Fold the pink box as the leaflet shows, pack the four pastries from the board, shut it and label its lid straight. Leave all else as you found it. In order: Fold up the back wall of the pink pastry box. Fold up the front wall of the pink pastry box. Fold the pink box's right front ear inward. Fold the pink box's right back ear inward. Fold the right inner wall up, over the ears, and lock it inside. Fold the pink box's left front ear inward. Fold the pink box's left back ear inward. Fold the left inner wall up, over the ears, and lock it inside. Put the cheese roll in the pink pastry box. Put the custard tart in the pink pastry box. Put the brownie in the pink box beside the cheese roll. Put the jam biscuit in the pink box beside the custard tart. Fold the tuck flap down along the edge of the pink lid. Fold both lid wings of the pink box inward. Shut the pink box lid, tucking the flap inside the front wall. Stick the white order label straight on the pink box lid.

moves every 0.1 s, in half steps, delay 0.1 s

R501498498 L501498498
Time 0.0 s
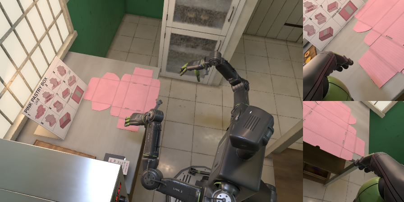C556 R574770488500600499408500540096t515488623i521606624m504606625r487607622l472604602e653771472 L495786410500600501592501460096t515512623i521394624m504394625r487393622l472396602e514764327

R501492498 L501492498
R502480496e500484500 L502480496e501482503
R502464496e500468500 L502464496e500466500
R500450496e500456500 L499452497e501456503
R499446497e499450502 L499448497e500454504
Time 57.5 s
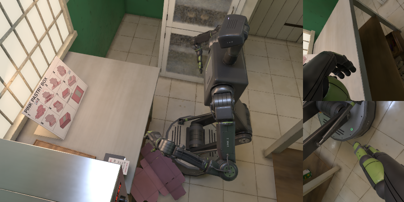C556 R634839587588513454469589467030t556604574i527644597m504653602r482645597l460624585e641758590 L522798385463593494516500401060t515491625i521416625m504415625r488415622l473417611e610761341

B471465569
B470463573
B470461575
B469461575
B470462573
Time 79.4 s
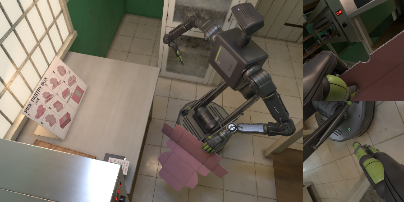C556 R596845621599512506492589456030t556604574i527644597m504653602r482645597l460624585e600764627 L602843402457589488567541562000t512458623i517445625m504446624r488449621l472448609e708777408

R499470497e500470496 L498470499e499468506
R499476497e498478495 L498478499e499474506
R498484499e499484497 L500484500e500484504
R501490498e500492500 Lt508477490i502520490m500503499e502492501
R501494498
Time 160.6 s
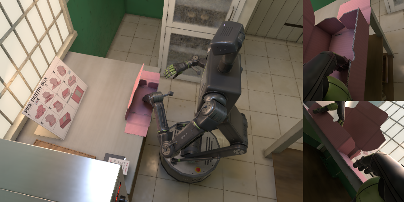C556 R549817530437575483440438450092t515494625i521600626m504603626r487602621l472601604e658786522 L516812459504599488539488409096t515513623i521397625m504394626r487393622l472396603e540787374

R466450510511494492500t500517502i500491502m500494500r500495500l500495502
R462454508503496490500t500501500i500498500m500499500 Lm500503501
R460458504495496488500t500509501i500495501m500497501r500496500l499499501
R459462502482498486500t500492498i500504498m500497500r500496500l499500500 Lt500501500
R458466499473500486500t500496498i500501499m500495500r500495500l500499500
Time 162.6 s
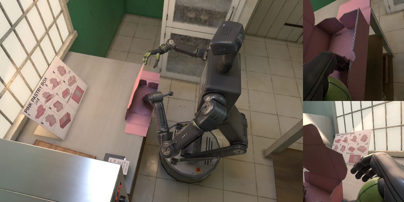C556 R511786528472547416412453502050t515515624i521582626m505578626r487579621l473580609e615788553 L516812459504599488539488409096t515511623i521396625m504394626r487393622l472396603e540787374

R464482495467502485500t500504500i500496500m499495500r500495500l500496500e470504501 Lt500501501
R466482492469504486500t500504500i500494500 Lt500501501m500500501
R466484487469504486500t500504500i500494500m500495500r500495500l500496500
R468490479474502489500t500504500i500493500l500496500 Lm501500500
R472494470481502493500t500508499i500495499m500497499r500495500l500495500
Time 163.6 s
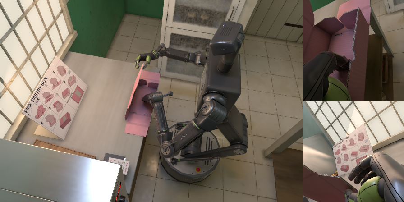C556 R496782514476517405406472519021t515529624i521566625m504566625r487566621l473568609e604793547 L515812459504599488539487409096t515511623i521396625m504394625r487393622l472396603e539787374

R489508452t501509498i500494499m500497499
R494504468t500501500i500498500m500499500
Rt500507498i500496499m500497499 Lt501499500
Rt499497501i500501500m500500501
Rt500504499i500497499m500499500r500497500l500497500
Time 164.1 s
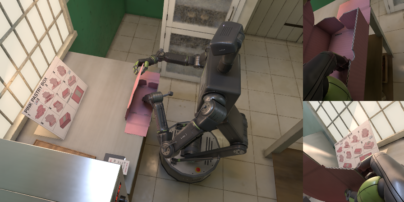C556 R494783505476517404406472519010t516535623i521560625m504561625r487563621l473565609e603795544 L516812459504599488539488409096t515512623i521396625m504393625r487393622l472396603e539787374

Rt500498502i500500501m500498501 Lm500501502
Rt501507498i500497499m500498499
Rt500498501i500500501m500499500
Rt500506498i500497499m500498499r500497500l500497500
Rt499499502i500499501m500498501 Lm500500501
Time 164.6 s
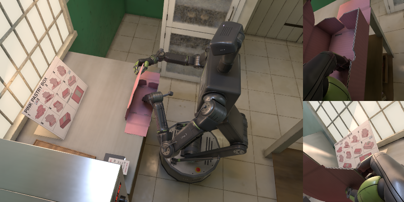C556 R494783506476517405406472519007t516537623i521558625m504560625r487559621l473562610e603795544 L515812459504599488539488409096t516512623i521396625m504394626r487393622l472396603e539787374

Rt500507498i500496499m500498500r500498500 Lt499500500
Rt502519492i500490496m500495498
Rt503525488i499486494m500492496r500495500l500494500
Rt504530484i499482492m500490496
Rt504530483i499480491m501490496r501495498
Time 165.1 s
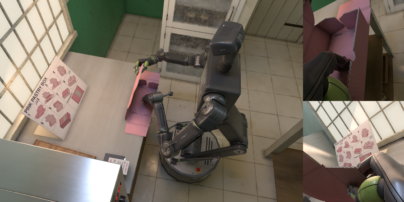C556 R494783505476517405406472519000t516543622i521556624m504556624r487556622l472556610e603795544 L515812459504599489539488409096t515512623i521396625m504394626r487393622l472396603e540787374

Rr501493497
Rt504531482i498480491l500497499
R493498501497500487500r501495498
R485496503495500475500r501495498 Lm499499500
R483496503495500470500e483464547
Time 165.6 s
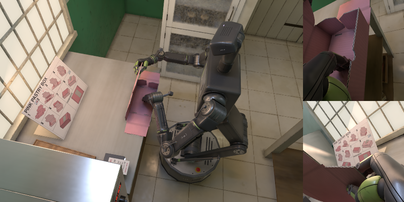C556 R493783506477517404404481520000t516543622i524555625m505555624r488555622l472554609e601793548 L516812459504599488539488409096t515512623i521396625m504394625r487393622l472396603e540787374

R483496503495500470500l501500500
R483496503493500470500
R480496503494502468500
R480498503496502469500l500497499 Lm500499501
R482500504495500470500
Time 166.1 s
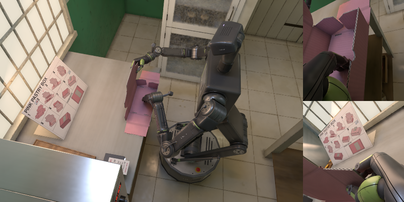C556 R487783507482518403403510520000t516542623i524554625m505555625r488556622l473555610e595784558 L516812459504599488539488409096t515512623i521396625m504394625r487393622l472396603e540787374

R485502503493500470500
R485502503494500468500
R485504503494500468500
R485506503494502468500
R485508503494502468500 Lm499499502
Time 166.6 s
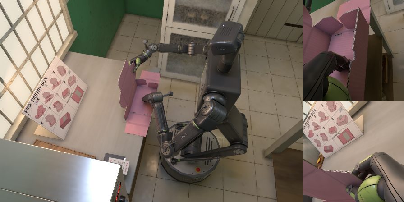C556 R483784508486516402409537519000t516542623i524553624m505555624r488556622l473555610e587778561 L515812459504599488539488409096t515512623i521396625m504394625r487393622l472396603e540787374

R487510504493500470500
R492508503497500480500 Lt501500499
R500504500498500490500 Lt500501500
Rt504533481r501493497l501498499
Lt500500501
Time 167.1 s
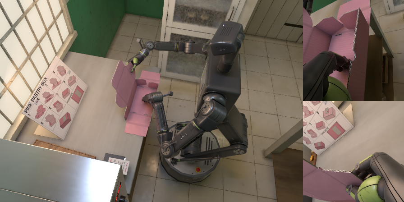C556 R480785508488515402416551518000t516542623i524553624m505555624r488556622l473555609e583775561 L516812459504599489539488409096t515514622i521396625m504394626r487393622l472396603e540787374

Lm500499500
hold
Lt500498501
hold
R504504500i495481490l501498499
R507504499500500496500
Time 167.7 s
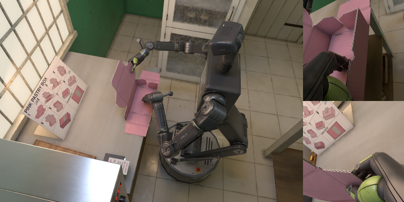C556 R480785508488515402416551518000t517542623i524553624m505555624r488556622l474555609e583775561 L515812459504599488539488409096t515511623i521396625m504394625r487393622l472396603e540787374

R512506499499500493500 Lt499500500
R513508497498500490500l500499500 Lm499499501
R513508497498498490500
R510510498498498490500
hold
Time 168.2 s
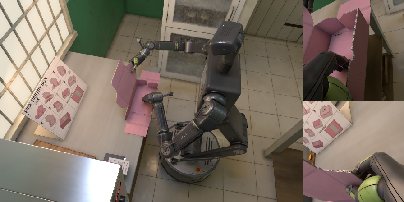C556 R482785508489514402418555517000t517542623i523553624m505555625r488556622l474555609e583775562 L516812459504599488539488409096t515512623i521396625m504394625r487393622l472396603e540787374

R507508499
R507508499 Lt500501500
hold
R505508498500500496500
hold
hold
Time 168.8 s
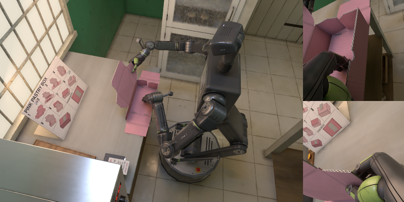C556 R482785508489514402420557517000t517542623i523553624m505555625r488556622l474556609e583774562 L516812459504599488539488409096t515513623i521396625m504393625r487393622l472396603e540787374

R510504498504498511500 Lt501499500
R513498497506498523500 Lm499499500
R515496497508500529500
R515496497507500530500t503525488i497485493m500494497r500494497 Lt500498501
R515496497506500532500t501509497i499495498m500498499r500498499l500499500
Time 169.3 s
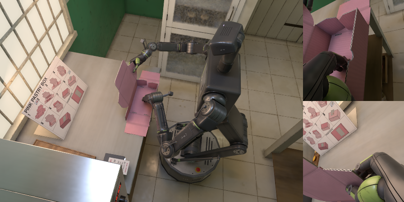C556 R484784508486517402410538519000t517542623i523554624m505555624r488555622l474555609e588777562 L516812459504599488539488409096t516512623i521396625m504393625r487393622l472396603e540787374

R515496497506500532500t500499500i500501500m500501500r500501500l500501500 Lm500500501
R515496497507498530500t500498500i501502500m500503500r500503500l500503500
R513496496506498528500t500500499i501500500m500501500r500501500l500502500 Lt500501499
R509498496503500520500t500499500i500502500m500502500r500503500l500503500 Lt500501500
R505498503502500510500t500493500i500506500m500506500r501507500l500509500 Lm500500502
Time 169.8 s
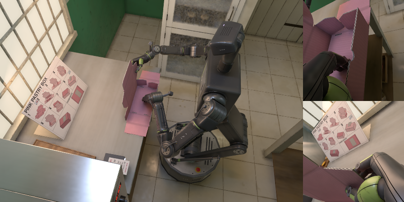C556 R487783507482518403403513520003t517539623i524556625m505557625r488558622l474557609e595783558 L516812459504599488539488409096t516512623i521396625m504394625r487393622l472396603e540787374

R507492535t499478501i500518500m500514500r500519500l499515500
R513486567t499468501i499529500m500527501r500524500l499525501
R521484582503500504500t499463501i498537501m500532502r500530501l496533496
R525488578510498507500t500470499i498532499m499533500r500531500l499526494
R533498555519496512500t500481498m499522499r499522499l500517493e529482522
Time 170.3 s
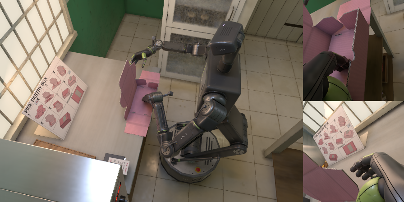C556 R492780524482521404402508520085t515498625i522599626m505595627r488595623l471595607e599780562 L516812459504599488539488409096t516512623i521396625m504394626r487393622l472396603e540787374

R537506532526494515500t500490498r499512498l501509495 Lt499500500
R537512515531494518500
R538514504531494518500r500501500 Lm500499500
R538514501531494518500
R536514500531494518500
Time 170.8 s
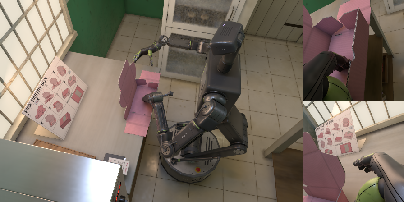C556 R502785529481544412402487515096t515488623i521606624m504606625r487607622l472604602e610777565 L516812459504599488539488409096t515513623i521396625m504394625r487393622l472396603e540787374

R535516502531494518500 Lm500499501
R538516501531494518500
R538514501530494520500 Lt500499500
R536516500530492520500
R536516500529492517500
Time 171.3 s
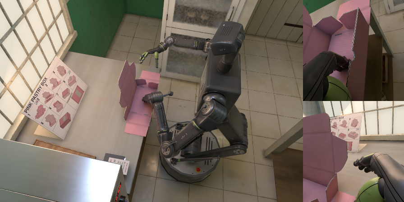C556 R512790531476564427406466502096t515488623i521606624m504606625r487607622l472604602e621776565 L516812459504599488539488409096t515512623i521396625m504393625r487393622l472396603e540787374

R538516499529494517500
R538516499531494518500
R537516498531494518500
R536518500531494518500
R536518500529494517500
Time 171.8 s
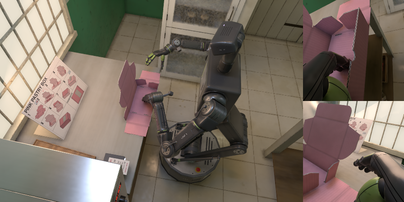C556 R523795532466578447413452485096t515488623i521606624m504606625r487607622l472604602e633776561 L516812459504599488539488409096t515512623i521396625m504394625r487393622l472396603e540787374

R538518501529494517500
R538518499531494518500
R537518498531494518500
R536518500531494518500
R538520501531494518500
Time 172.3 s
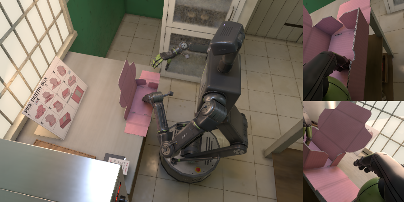C556 R533801533454583469424445465096t515488623i521606624m504606625r487607622l472604602e646777553 L516812459504599488539488409096t515512623i521396625m504393625r487393622l472396603e540787374

R538522499529494517500
R542528497529494519500
R547538495527494523500
R554556487513498522500
R556574482497500519500 Lm501500501
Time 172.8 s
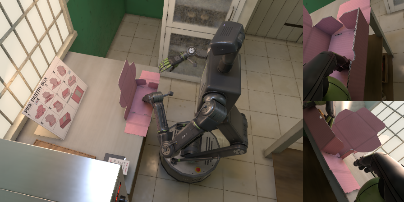C556 R546811533439578486436441450096t515488623i521606624m504606625r487607622l472604602e659782532 L516812459504599488539488409096t515512623i521396625m504393625r487393622l472396603e540787374

R552582477482502513500
R542578474472504511500
R522548482481504506500
hold
hold
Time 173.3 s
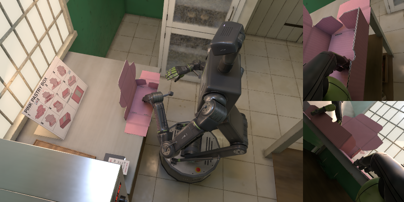C556 R555826527432569477441429461096t515488623i521606624m504606625r487607622l472604602e660787514 L516812459504599488539488409096t515512623i521396625m504393625r487393622l472396603e540787374

R497500501 Lm501501501
hold
Lt500501500
R499500502
R498502504 Lm500502501
hold
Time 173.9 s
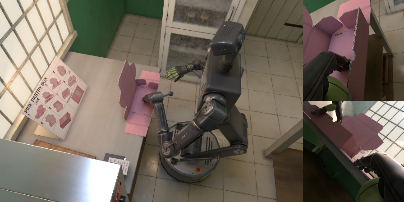C556 R555826528432570477441430461096t515488623i521606624m504606625r487607622l472604602e660787515 L516812459504599488539488409096t515514623i521396625m504393625r487393622l472396603e540787374

Lt500499500
Lt501498500
hold
R493522501 Lm501502501
R482560504e467524508 Lt499501500
R464560509e454530515
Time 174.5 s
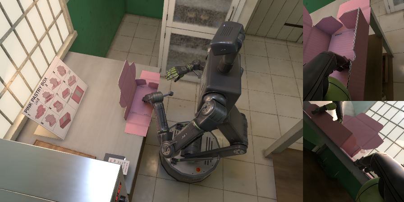C556 R554830528432570477441429461096t515488623i521606624m504606625r487607622l472604602e656789515 L516812459504599488539488409096t516511623i521396625m504393625r487393622l472396603e540787374

R446520513
R448478510 Lm501503501
R469450504
R482442500500498500500t500503501i500498501m500497500r500497500l500498501
R481448497504496502500 Lt500498500
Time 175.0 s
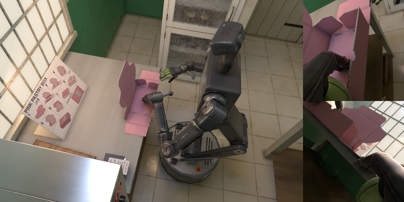C556 R543829531432570477441429461096t515488623i521606624m504606625r488605622l472604602e651792521 L515812459504599488539488409096t515513622i521396625m504393625r487393622l472396603e540787374

R477456497505494503500t500505501i500496501m500495500r499497500l500497502 Lt500498501m501503502
R475462496503494504500t500506502m500499500
R472466497503494504500t500511502i500495501m500499500r500498499l500501500
R471466494504494504500m500499500r500499499l500502499 L504510496496502496500t500499500
R467462490506490505500t500507501r500498499l500501499e483498534 Lm503505502
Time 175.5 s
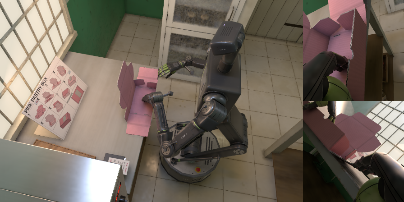C556 R537818530431569475445429455087t516498626i521599626m504601625r488598622l472603603e648791527 L515812459504599488540488409096t515512623i521396625m502392625r487393622l472396603e540787374

R463456485508486506500t500505500i500497501m500499500
R460454482509484509500t500505500i500496501r499498500l500501500
R456452480510482512500t500506500i500496500m500500501 Lm504505501
R450452475510482512500t500506500i500496500m499500500r500498500
R446456470509480513500t500507500i500496500m499500500r500498500 Lm504505501
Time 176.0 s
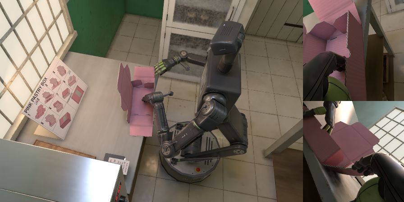C556 R527806526429565471459429443072t516507626i521594627m505595626r487596622l472604602e638792537 L515812459504599488540488409096t516511623i521396625m503393625r487393622l472396603e540787374

R442464464508478515500t500507499i500495500m500499499r500497500 L503510495t499499499
R439468458506478514500t500508499i500495500m500498500r500496500
R445476450507482513500t500508499i500494500m500497500r500495500 Lt499498499
R456486437505490512500t500511498i499492499m499493500r500493500 Lt498498500
R464498430506496510500t501513497i499491498m499491499r500493500 Li501498499
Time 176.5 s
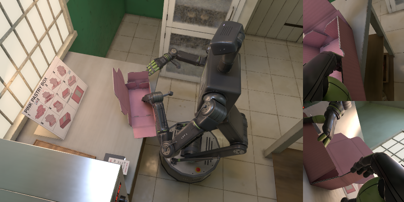C556 R512797514428557462481430432053t516519625i522584627m505590626r487590621l472604602e620796540 L515812459504599488541488409096t519509622i520396625m504395625r487393622l472396603e540787374

R467510432512500508500t499490500i499501499m500494500l500485506 Lm503502501
R465518442519504507500t499485501i499506500m500497500 Lt493499500i503498499
R460524455527510505500i499509500l500488505 Lt492499500i504498499
R464520470526510502500i499508500m500501500l500493502e478500504 Lt490499500i507498500m502501501
R483512485 Li508498500
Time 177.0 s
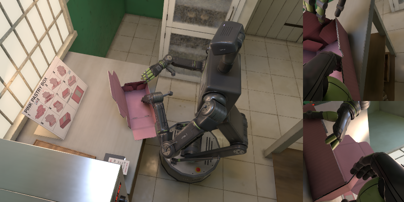C556 R503799499423557472485440422055t515511625i523585625m502579624r487584621l472589609e614799537 L514812459504599489543488411096t520509623i516395624m505395625r487393622l472396603e540787373

Rm502506502 Lt490498500m502500502
Ri497499500m502507502 Lt490498500i509498500
R495508497m502508503 Li508498500
Ri496498501m503509503 Lt490499499
Ri496497501m503510503 Li509499500m501500501
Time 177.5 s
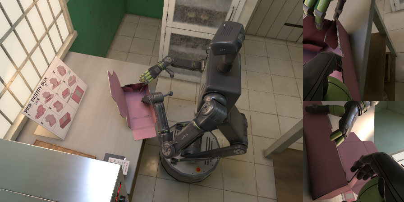C556 R502799499422557474485442420057t515511625i523587625m502579624r487584621l472585609e614799537 L515812458503599489544488411096t517508623i517394624m505394626r487393622l472396603e540787373

Lt490499499
Ri496494500m504511502 Li510499500
Ri495493500m504512502
Rm505513502 Li511499500
Ri495493500m505514501 Lm500500501
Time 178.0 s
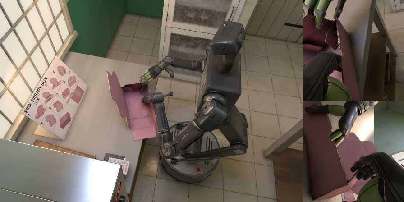C556 R502799499422557474484442420058t515510625i522587626m502579625r487584621l472585609e614799537 L515812458503599489544489411096t516507623i518394624m505394626r487393622l472396603e540787373

Ri495492499m506515501 Li511500500
Ri495491499 L510510503i512500500m499499500
Ri495491499m507516501
Ri495491500m507517501 Li513500500
hold
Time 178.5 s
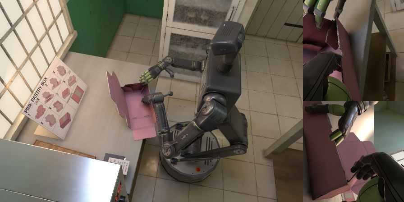C556 R502799499421556475484442420057t515510625i522585625m502579625r487584621l472585609e614799537 L515812458503599489544488411096t516507623i518394624m505394625r487393622l472396603e540787373

Rm508518501 Lt492500499i514501500m498499501
Ri494490500m509519501
Lt493500499i515501500
Ri494489500m510520501 Lt494500499i515502500
Ri494488500m510520500 Li515503501m497499501
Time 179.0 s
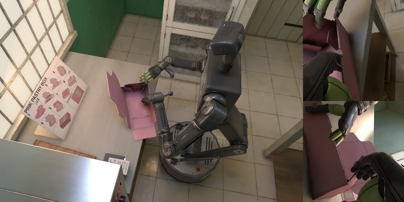C556 R502799499421556475484442420058t515510625i522586625m502580625r487584621l472585609e614799537 L515812458503599489544488411096t516507623i519394623m505394625r487393622l472396603e540787373

Rm511521500 Lt494501499i515505502
Ri494487500 Lt494501500i515508503m496499501
Ri494486500m512522500 Lt494501500i515508502
Ri493485500 Lt494499500i515509502
Rm513523500 Lm498499500
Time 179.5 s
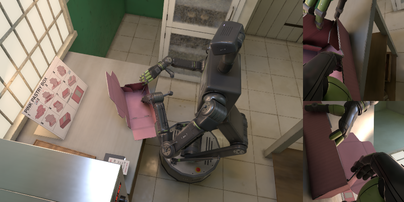C556 R502799499421556475484442420058t515510625i522587625m503580625r487584621l472585609e614799537 L514812459503599489545489411096t518510623i520395624m503394626r487393622l472396603e540787373

Ri493484499 Li514509502
Ri493483499m514524500 Li513511502
Ri493482499m515524499 Lt494499500i513512503
Li513513503
Ri493482499m516525499 Li513514503
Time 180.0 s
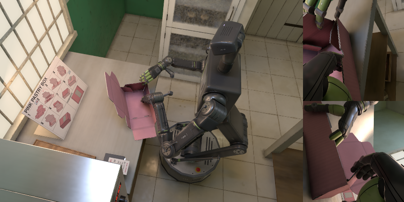C556 R502799499421556475484442420058t515510625i522586625m503581625r487584621l472585609e614799537 L514812459503599489545489411096t519509623i521396624m503393625r487393622l472396603e540787374

Lm499500500
Ri493481499m517526499 Li512514503
Lt493498500m500500501
Ri493480498m518526498
Rm518527498
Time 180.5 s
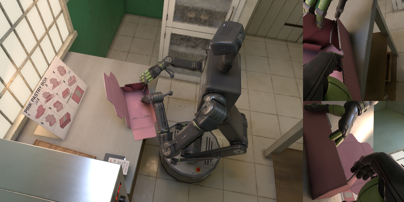C556 R502799499421556475484442420058t515510625i522586625m503581625r487584621l472585609e614799537 L514812459503599489545489411096t519510623i521397625m503393626r487393622l472396603e540787374

Ri493479498m519527498 Lm501501500
Rm519528498
hold
Rm519529498
Ri492480499m519529497 Lm501501500
Ri492479499m519530497
hold
Rm520531497 Li511513503m501501500
Ri493477498
hold
Ri493476497m520532496
hold
Ri493476497
Rm520533496
Lm500499500
Li510513503
hold
Ri492477498
hold
hold
Ri492475497
hold
hold
Lm499499500
Ri492475497
Ri492474497m520534496
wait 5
Ri493474497
hold
Ri493473497 Li510513503
hold
hold
Ri493473496
hold
hold
Rm520534496
hold
Lm501500500
hold
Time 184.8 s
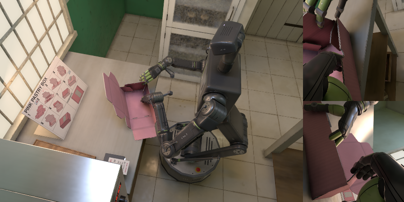C556 R502799499421556476483442420057t515510625i522584625m502581625r487584621l472585609e615799537 L514812459503599489545488411096t519510623i521397625m504393625r487393622l472396603e540787374

Li509513503
hold
Ri493474497
Lm499500500
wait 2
Li510513503
hold
R493510505
R492506525
R492506543
R495506549m520532495
R510504547i493472496 Lm500500501
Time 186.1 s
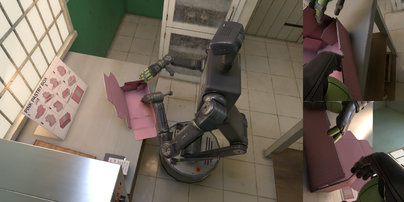C556 R501799506421557476483442421059t515510625i521585625m502583627r487584621l472585609e614797540 L514812459504599489545488411096t520510623i521397625m504394625r487393622l472396603e540787374

R530502538m520530494
R545500534t500499500r500501500l500501500
R550500530m520530494 Lm499500500
R543502540t500489500i490480500m521540490r500509500l501508498 Lt495498500
R533508559i490480500r500509500 Li501505501m497501501
